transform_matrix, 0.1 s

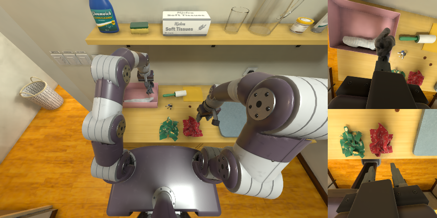R 302 -221 1123, 0 0 -100, 18 -98 0, 46. L 567 112 1126, 20 0 -98, 0 -100 0, 2. Base. Head 0 57. Camera 13 0 1677, 54 0 -84, 0 -100 0
right matrix: 0.984 0.180 0.003 0.302 0.180 -0.984 -0.003 -0.221 0.003 0.004 -1.000 1.123; gripper: 0.046
left matrix: 0.980 -0.001 0.198 0.567 0.000 -1.000 -0.004 0.112 0.198 0.004 -0.980 1.126; gripper: 0.002
base: 0.000 0.000 0.000
head: 0.001 1.000

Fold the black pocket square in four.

right matrix: 0.984 0.180 0.003 0.301 0.180 -0.984 -0.002 -0.221 0.003 0.003 -1.000 1.123
left matrix: 0.973 -0.001 0.229 0.599 0.000 -1.000 -0.003 0.112 0.229 0.003 -0.973 1.126; gripper: 0.004
